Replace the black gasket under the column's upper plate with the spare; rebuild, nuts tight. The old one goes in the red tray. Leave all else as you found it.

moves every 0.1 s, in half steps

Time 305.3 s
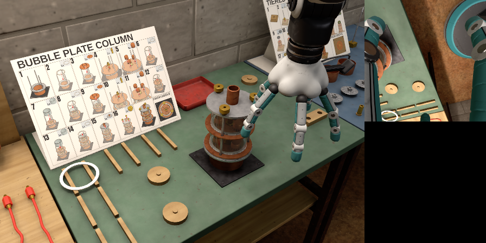C536 R553605394500600500437500423158t500410647i585472647m553573647r447573647l415472647e554475318

R501498498
R501490498
R501476498
R501468498
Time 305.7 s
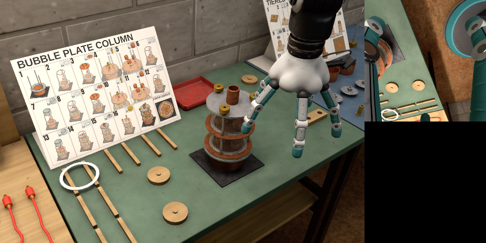C536 R553603394500600500437500423158t500410647i585472647m553573647r447573647l415472647e554475317

R501468498
R501476498
hold
hold
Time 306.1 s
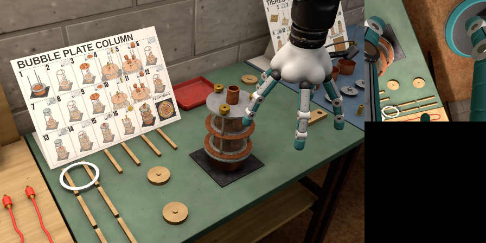C536 R553598394500600500437500423158t500410647i585472647m553573647r447573647l415472647e554473314

hold
hold
hold
R501498496
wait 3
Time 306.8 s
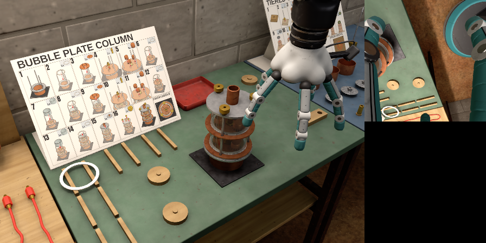C536 R553598394500600500437500423158t500410647i585472647m553573647r447573647l415472647e554473314

R501498498 B501497500
B504490500
B508481500
B512471500
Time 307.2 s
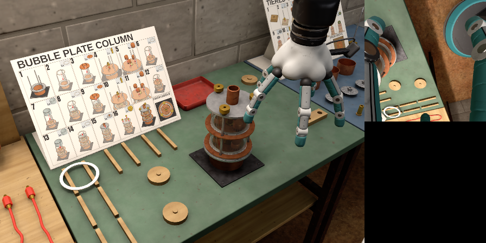C536 R553598396500600500437500423158t500410647i585472647m553573647r447573647l415472647e555473318

B515462500
B518454500
B520448500
B522443500
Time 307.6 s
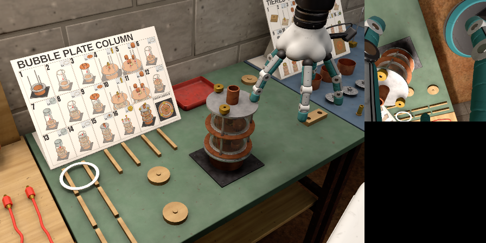C536 R560598418500600500437500423158t500410647i585472647m553573647r447573647l415472647e562473338

B524440499
B525438499
B525438500
B524440500
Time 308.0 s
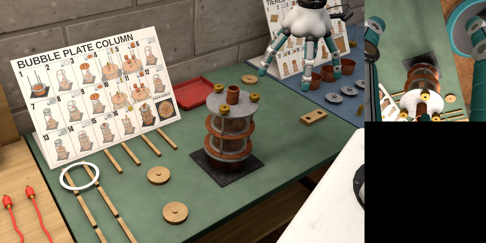C536 R569598446500600500436500423158t500410647i585472647m553573647r447573647l415472647e570473365

B523443500
B521447500
B518453500
B516460500
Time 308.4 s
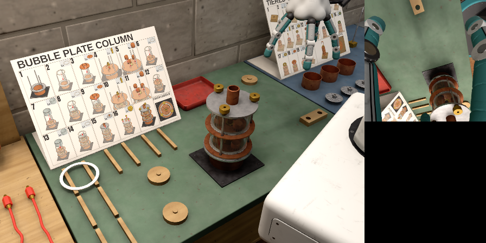C536 R576598468500600500436500423158t500410647i585472647m553573647r447573647l415472647e578473389

B513468500
B509477500
B505487500
hold
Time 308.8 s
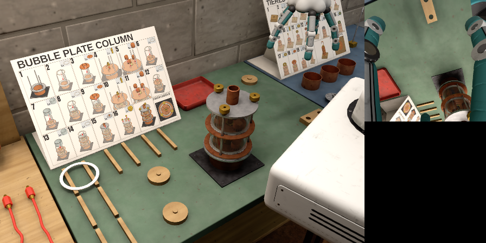C536 R581598481500600500436500423158t500410647i585472647m553573647r447573647l415472647e582473400

hold
hold
hold
hold
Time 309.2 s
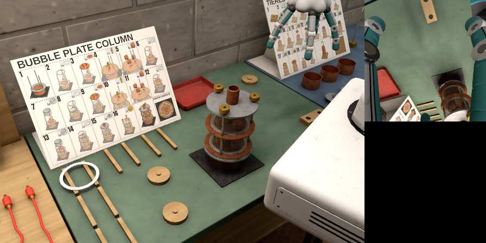C536 R580598480500600500436500423158t500410647i585472647m553573647r447573647l415472647e582473400

hold
hold
hold
E502505
E510523
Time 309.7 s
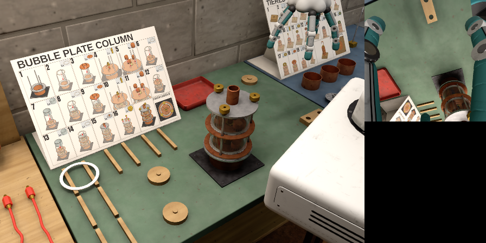C536 R581598481500600500436500423158t500410647i585472647m553573647r447573647l415472647e582473400

E519546
E524560
E521553
hold
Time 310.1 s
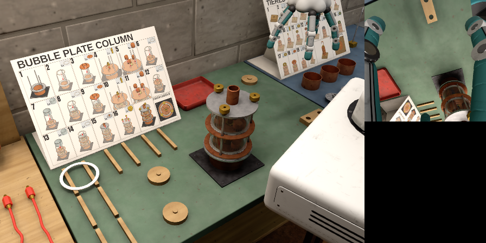C536 R581598481500600500436500423158t500410647i585472647m553573647r447573647l415472647e582473400

hold
hold
hold
hold
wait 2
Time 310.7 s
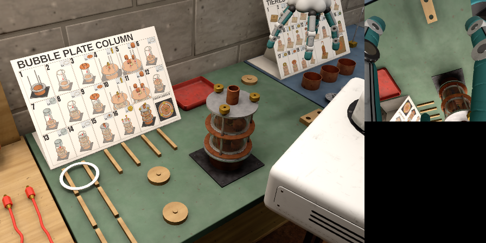C536 R581598481500600500436500423158t500410647i585472647m553573647r447573647l415472647e582473400

R490496485500508500500t500503500i497501500m498497500r502497500l503501500
R476494467500520500500t500507500i493502500m496494500r504494500l507502500
R458492446500538500500t500510500i491503500m494492500r506492500l509503500
R443490432500556500500t500510500i490503500m494492500r506492500l510503500
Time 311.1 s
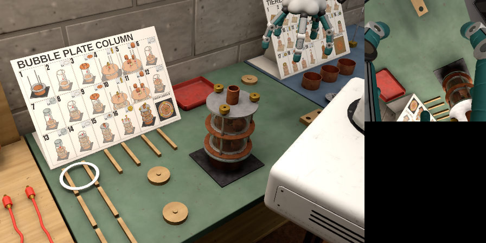C536 R575598474500600500425500434149t500417647i579474647m549567647r451567647l421474647e580471395

R438488425500566500500t500509500i490503500m494492500r506492500l510503500
R437488422500568500500t500506500i490503500m494492500r506492500l510503500
R437488422499570502500t500505500i490504500m494491500r506491500l510504500
R437488422499570502500t500505500i490504500m494491500r506491500l510504500
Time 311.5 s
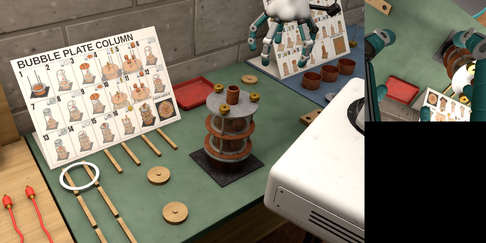C536 R560595456500600501401500486124t500428647i565479647m540555647r460555647l435479647e578467382

R437488422499570502500t500507500i490504500m494491500r506491500l510504500
R434488423499570502500t500508500i489503500m493491500r507491500l511503500
R434488423499570502500t500508500i489503500m493491500r507491500l511503500
R436490424499570502500t500508500i489503500m493491500r507491500l511503500
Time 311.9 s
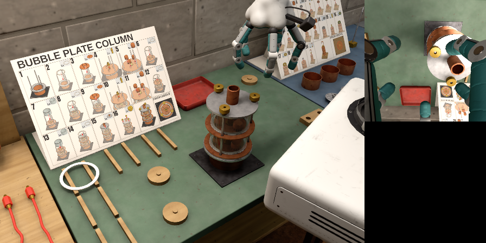C536 R547593441500600501405500532103t500436647i554482647m534546647r466546647l446482647e579465369

R440490426499568502500t500509500i489504500m493491500r507491500l511504500
R443490432497562501500t500509500i495502500m497496500r503496500l505502500
R455490447497544501500t500509500i495502500m497496500r503496500l505502500
R469494464499524502500t500509500m498497500r502497500
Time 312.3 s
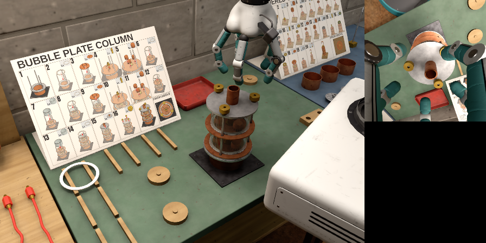C536 R535591426501600501428500570084t500447647i545485647m528539647r472539647l455485647e581464362

R486496484499510502500t500505500
R497498496t500506500
Rt500505498i493502498m496494498r504494498l507502498
R502500501499500502500t500512497i483505495m490486495r510486495l517505495
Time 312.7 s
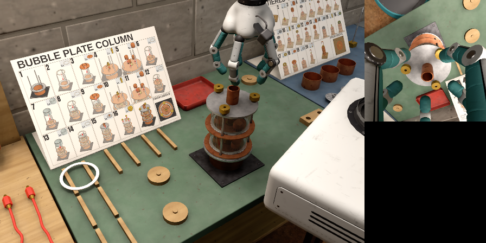C536 R533591424500600501431500573069t500456646i540487646m525534646r475534646l460487646e582464361

Rt500501500i501500500m500501500r500501500l499500500
Ri505498501l495498501
Ri509497502l491497502
hold
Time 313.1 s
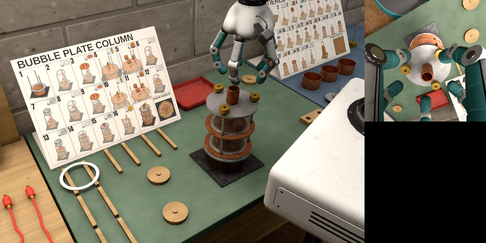C536 R533591424500600500432500573072t500456647i542486646m525536647r475536647l458486646e582464361

hold
R503500504m501500500r499500500
hold
hold
hold
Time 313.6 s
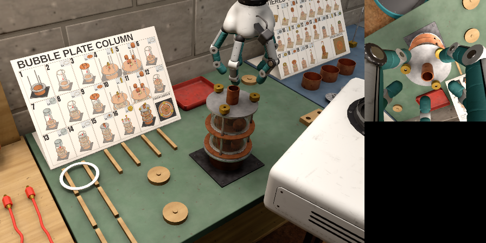C536 R533591424500600500432500573073t500456647i542486646m526536647r474536647l458486646e582464362

R500500504500518500500
R498500512500542500500
R496502521500566500500
R493504526500584500500
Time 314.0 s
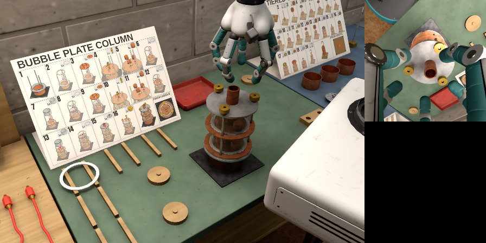C536 R532591426500600500456500590073t500456647i542486646m526536647r474536647l458486646e580464364

R494506529500594500500
R494506529500600500500
R494506529500600500500
R494504529502600501500
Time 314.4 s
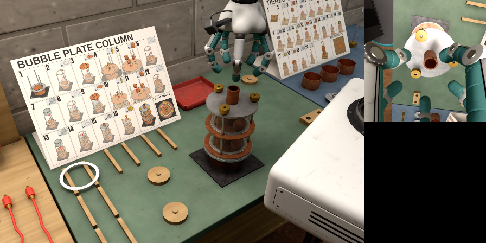C536 R530593433500600500527500596073t500456647i542486646m526536647r474536647l458486646e576465370

R494504529502600501500
R494504529500600500500
R494504529500600500500
R494504529502600501500
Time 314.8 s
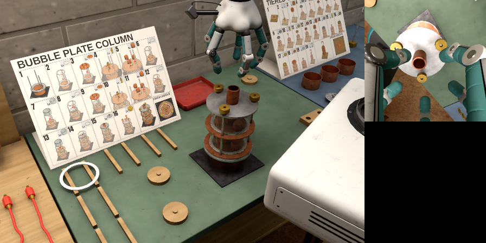C536 R529594439500600500586500551073t500456647i542486646m526536647r474536647l458486646e573466375

R495506527502600501500
R495506527500598500500
R494504529500596500500
R493504526500592500500
